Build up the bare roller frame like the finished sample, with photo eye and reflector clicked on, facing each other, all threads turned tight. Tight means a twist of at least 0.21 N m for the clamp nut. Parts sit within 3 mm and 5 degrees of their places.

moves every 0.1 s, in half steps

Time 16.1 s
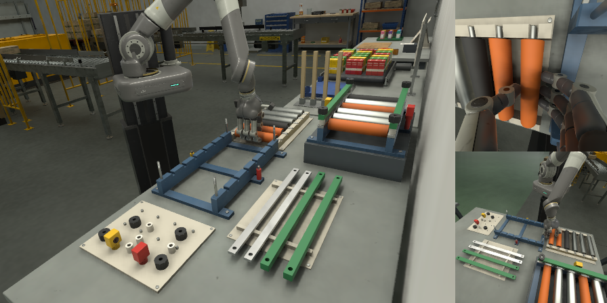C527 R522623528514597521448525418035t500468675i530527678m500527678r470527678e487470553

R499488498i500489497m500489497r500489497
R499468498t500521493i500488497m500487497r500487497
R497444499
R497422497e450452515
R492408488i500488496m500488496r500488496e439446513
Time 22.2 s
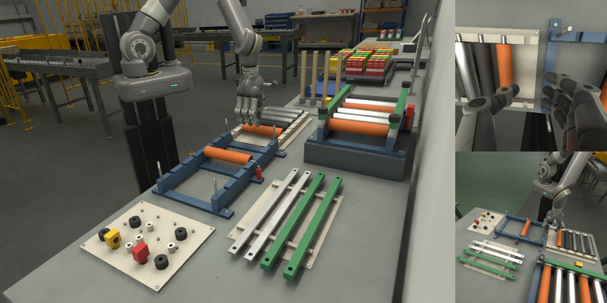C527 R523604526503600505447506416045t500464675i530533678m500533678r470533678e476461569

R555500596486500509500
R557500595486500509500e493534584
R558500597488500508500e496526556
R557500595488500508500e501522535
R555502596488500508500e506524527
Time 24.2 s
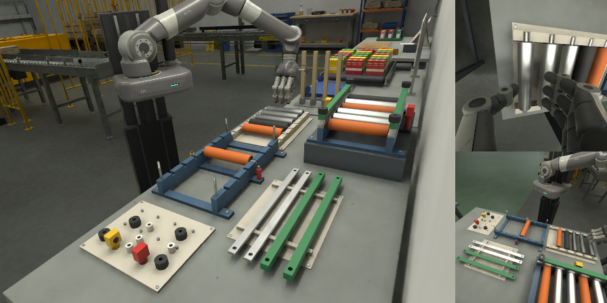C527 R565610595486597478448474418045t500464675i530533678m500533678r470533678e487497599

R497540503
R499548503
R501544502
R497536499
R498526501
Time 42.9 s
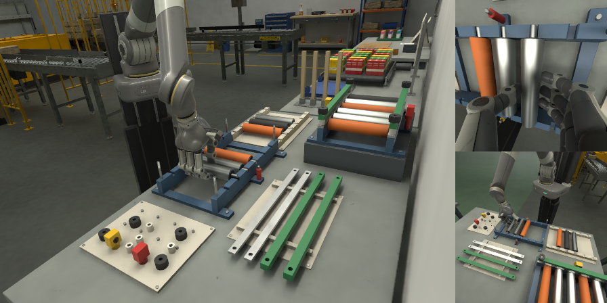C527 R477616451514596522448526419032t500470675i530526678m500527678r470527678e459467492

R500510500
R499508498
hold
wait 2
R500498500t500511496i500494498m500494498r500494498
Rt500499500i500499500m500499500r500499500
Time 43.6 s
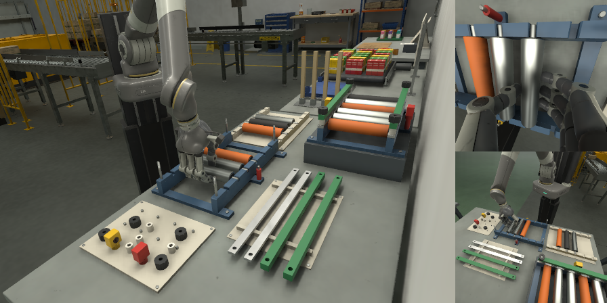C527 R477618451514597522448526418033t500470676i530527678m500527678r470527678e460469491

Rt500498500i500501500m500501500r500501500
Rt500498500i500503500m500503500r500503500
Rt500497500i500504500m500504500r500504500
R500500500t500496500i500506500m500506500r500506500
hold
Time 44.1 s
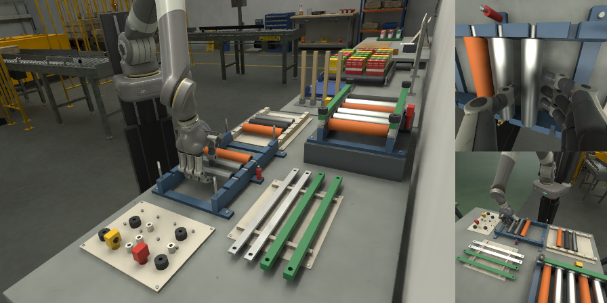C527 R477617451514597522448526418043t500465676i530531678m500532678r470532678e460468491

Rt500498500m500503500r500503500
hold
hold
R500488500
R500468500
R502452506
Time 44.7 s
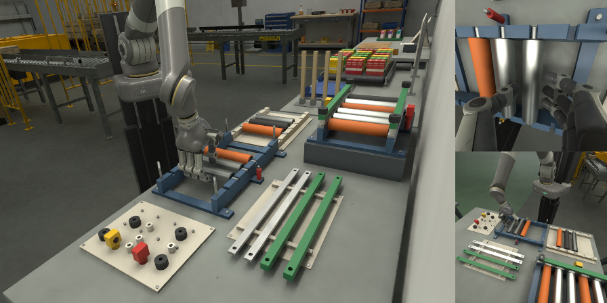C527 R477616451514597522448526418046t500464676i530534678m500533678r470534678e459466492

R507448517
R522458537
R539472563
R550484585497500503500
R554494594494500506500
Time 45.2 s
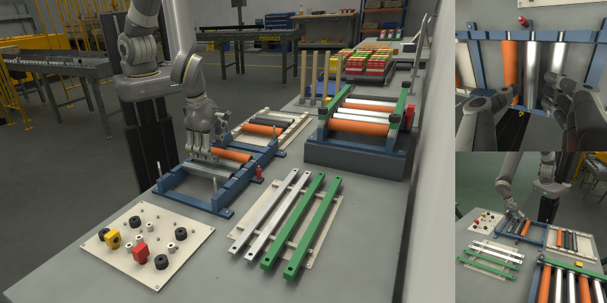C527 R485605464514597520448524418046t500464676i530534678m500533678r470534678e459457506

R558498597492500507500
R557500595490500507500
R554500594488498508500
R554500594488498508500
R554498594488500508500
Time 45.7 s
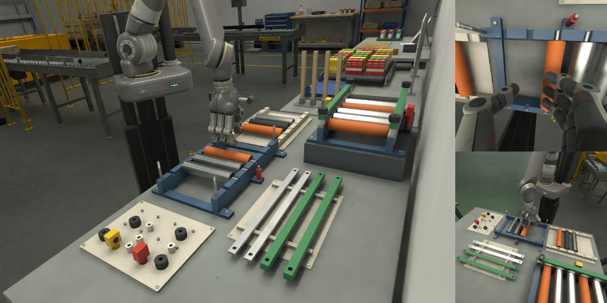C527 R500604490506599510447512416046t500464676i530534678m500533678r470534678e465453527

R554500594486500509500e516496577
R557500595486500509500e511498563
R557500595488500508500e512502559
R556500593488500508500e516508566
R554500594488500508500e520516578
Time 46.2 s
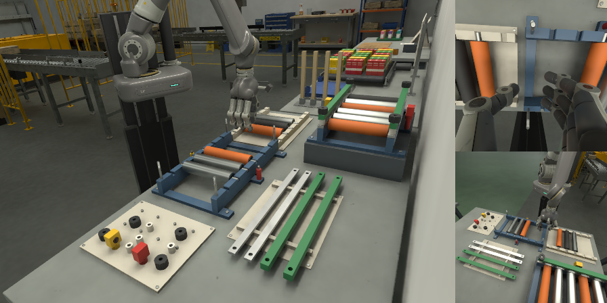C527 R516604515498600498447497415046t500464676i530534678m500533678r470534678e470453546

R554500594487500506500e522522585
R556500593487500506500
R556500593486500509500
R556502593486500509500
R555504596488500508500
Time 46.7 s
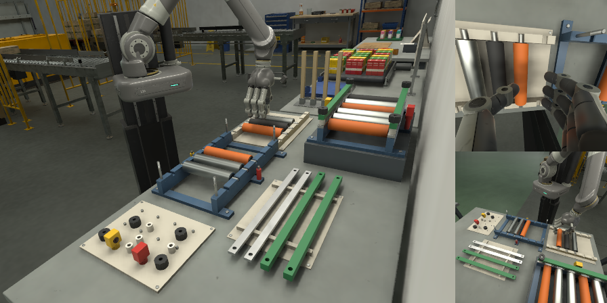C527 R532604541490598485447482417046t500464676i530534678m500533678r470534678e476462570

R555504596489500505500
R554508594493500504500
R553514588497498503500
R544520574498498501500
R529524552
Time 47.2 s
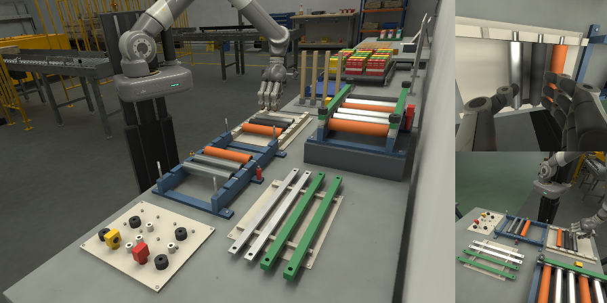C527 R546607565486597478449474418046t500464676i530534678m500533678r470534678e482475585

R515522529500500500500
R507512510
hold
hold
hold
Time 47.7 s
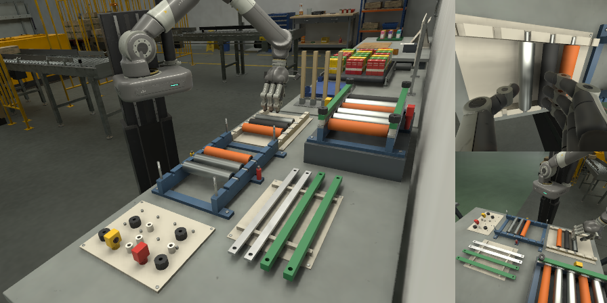C527 R548610569486597478449474418046t500464676i530534678m500533678r470534678e484478587

hold
R498520501
R498540501
R498548501
R499544503
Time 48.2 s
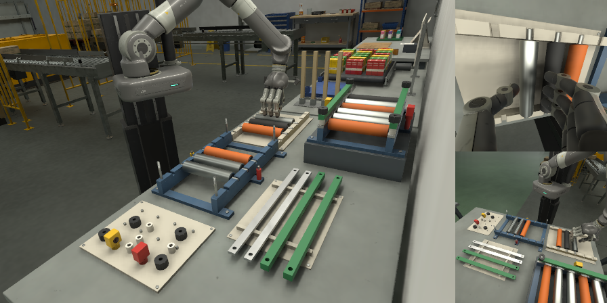C527 R548616569486597478449474418046t500464676i530534678m500533678r470534678e486482588

R498536501
R500524500
R500512500
hold
hold
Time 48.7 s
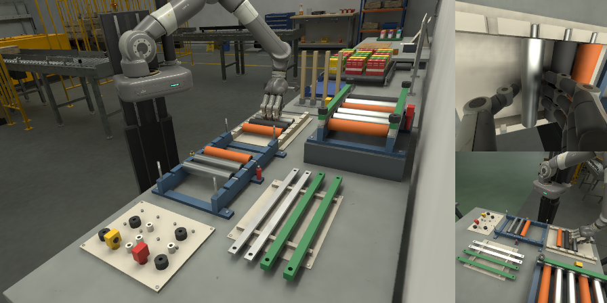C527 R548623569486597478449474418046t500464676i530534678m500533678r470534678e488486589

hold
Rt500504500i500495500m500496500r500495500
Rt500510500m500495500
Rt500505500i500494500m500495500r500495500
Rt500505500i500494500m500495500r500495500
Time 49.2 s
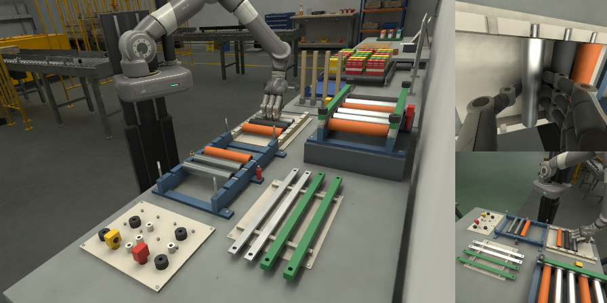C527 R548623569486597478449474418036t500469676i530529678m500529678r470529678e488486588

R499500498t500499500i500499500m500495500r500499500
Rt500509498i500496499m500496499r500496499
Rt500518494i500492497m500493497r500492497
Rt500525490i500488496m500490496r500489496
R500496500t500524491m500489497r500489497
R500480500m500488497r500488497
R500460500i500488497
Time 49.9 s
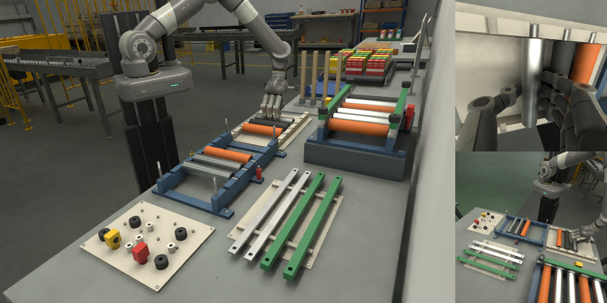C527 R548622569486597478449474418033t500471675i530527678m500528678r470528678e488485588

R499438496
R493420490
R486412475500500500500
R477412459
R467426441
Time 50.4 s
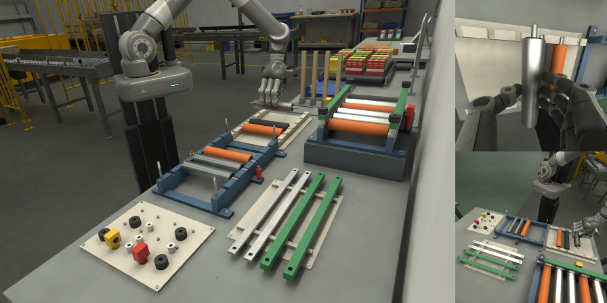C527 R546604565487597479448475418033t500471675i530527678m500527678r470527678e479470584

R458442427
R454460418498500501500
R450472415
R449484411
R449492409500500500500
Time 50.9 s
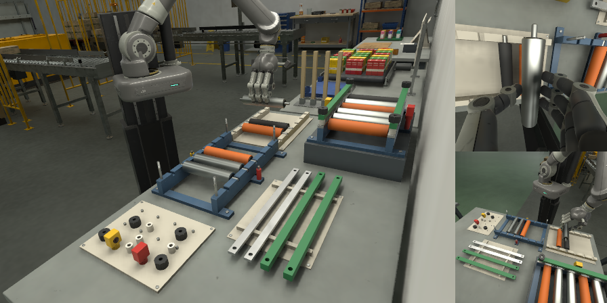C527 R532591542487597478448475418033t500471675i530527678m500527678r470527678e470458573

R448496407497500499500
R447498410
R447498412
R449500411
R449504411
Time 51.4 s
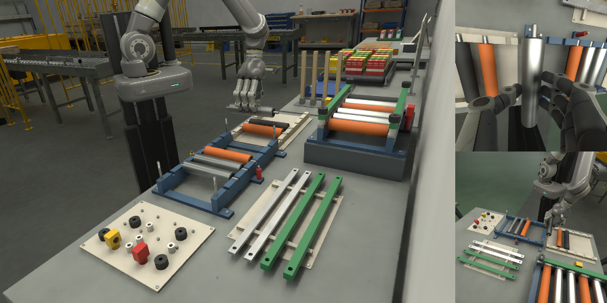C527 R519591519488597478448475418033t500471675i530527678m500527678r470527678e466452562

R449510411499500498500
R450520413
R454534418
R462550432
R472560450
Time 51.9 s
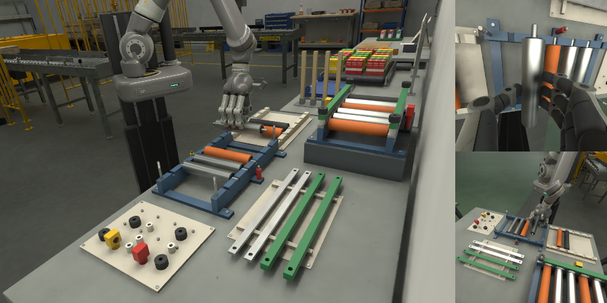C527 R505600495489597478448475418033t500471675i530527678m500527678r470527678e470453551

R481556472
R493542490
R497520499
hold
hold
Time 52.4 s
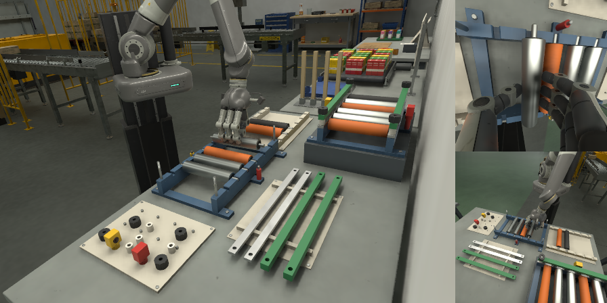C527 R502610491489597477448475418033t500471675i530527678m500527678r470527678e476459547

R501498502
hold
hold
R501502502
R501508502
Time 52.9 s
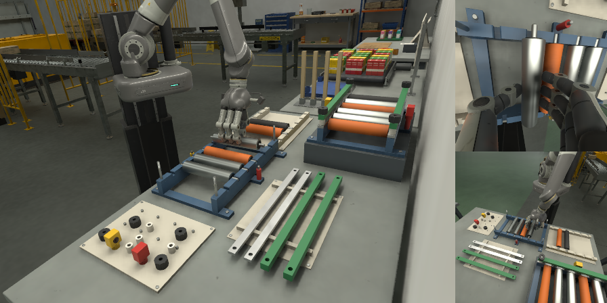C527 R502610491489597477448475418033t500471675i530527678m500527678r470527678e477459547

R501512502
R501512502
R497508503
R494504502
R496506501501500502500
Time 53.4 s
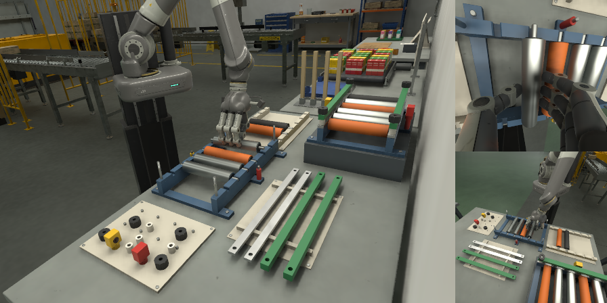C527 R502613492489597477448475418033t500471675i530527678m500527678r470527678e479461546

R500510500503500503500
R502512499
R502512499501500502500
R500512500
R500510500
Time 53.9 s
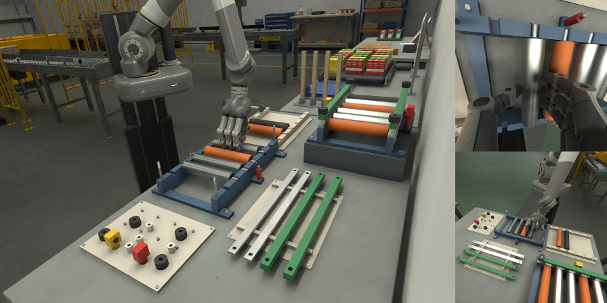C527 R502617492487597479449475418033t500471675i530528678m500528678r470527678e482464545

hold
R500500500
hold
hold
R500500500t500512496i500493498m500494498r500494498
Rt500499500i500499500m500499500r500499500
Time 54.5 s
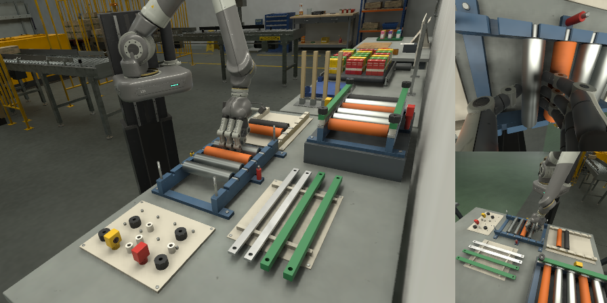C527 R502618491487597479449475418033t500471675i530528678m500528678r470528678e483464545

Rt500498500i500502500m500502500r500502500
Rt500497500i500503500m500503500r500503500
Rt500497500i500504500m500504500r500504500
Rt500497500i500504500m500504500r500504500
Rt500497500
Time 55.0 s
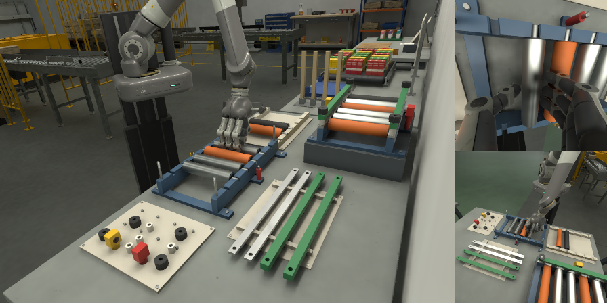C527 R502618491487597479449475418042t500467676i530532678m500532678r470532678e483464545

hold
hold
Rt500499500
R500488500
R500468500
R502456508
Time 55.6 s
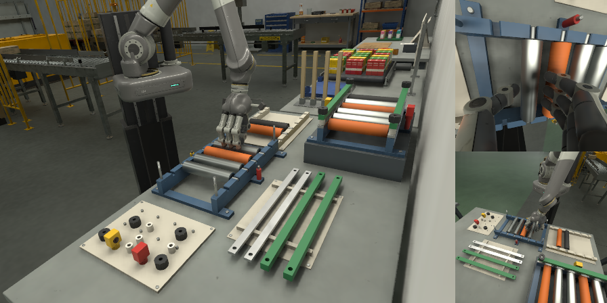C527 R502613492487597479449475418045t500465676i530533678m500533678r470533678e480462546

R510458518
R522468537
R536482562
R546492582
R551498589
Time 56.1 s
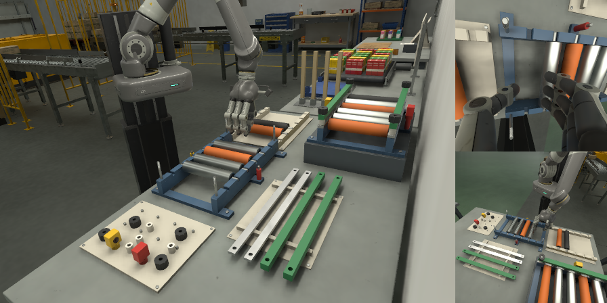C527 R511607507487597478449475418045t500465676i530533678m500533678r470533678e476459556

R551502591
R551502591
R551500591500502500500
R551500591
R552502593
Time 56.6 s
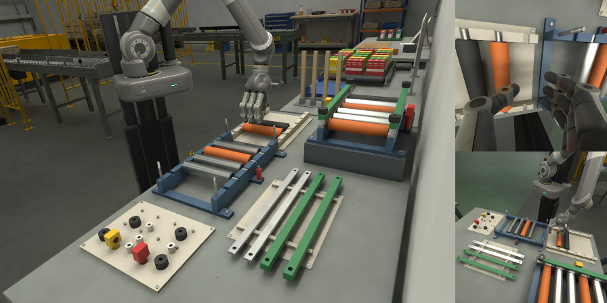C527 R526607532486597478448474419045t500465676i530533678m500533678r470533678e477463570

R551502591
R551502589
R549506583
R540510569
R527516546
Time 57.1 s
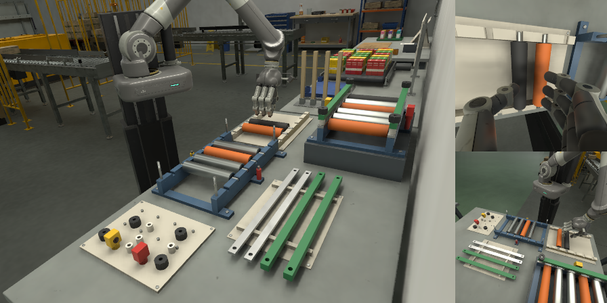C527 R539609554486597478448474419045t500465676i530533678m500533678r470533678e480471581

R514514525
R505506509
R501500502
hold
hold
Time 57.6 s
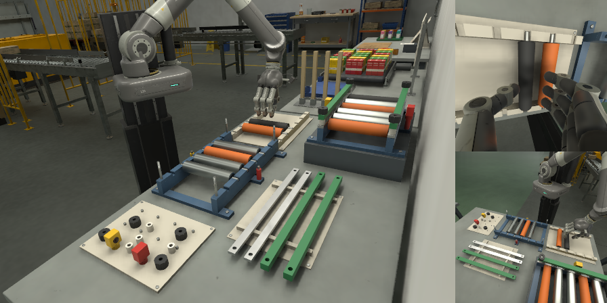C527 R540610556486597478448474418045t500465676i530533678m500533678r470533678e481473583

R500520500
R498540501
R498548501
R498544501
R498536501
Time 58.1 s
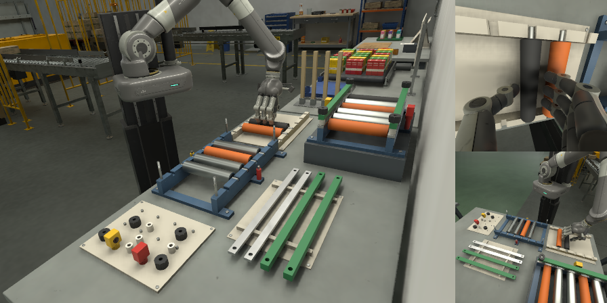C527 R540620556486597478448474418045t500465676i530533678m500533678r470533678e485478584

R500526500
hold
R499502498
hold
R498500501
